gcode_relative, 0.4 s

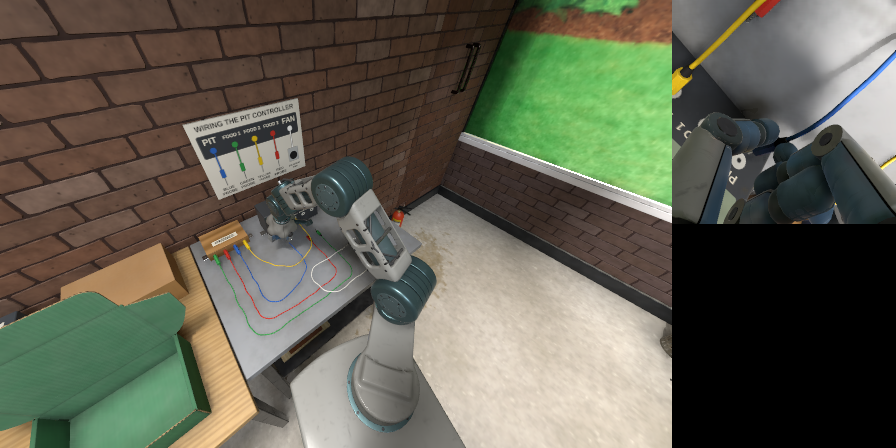R 652 100 56, 36 8 -93, -41 91 -8, 1, tips 0 -19 160, -16 0 125, 0 1 149, 23 0 96. Base. Camera 15 132 738, 64 -27 -72, -39 -92 0

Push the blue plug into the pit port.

G91 G1 X3.2 Y0.7 Z-1.6 A0.0 B0.0 C0.0 S0.0
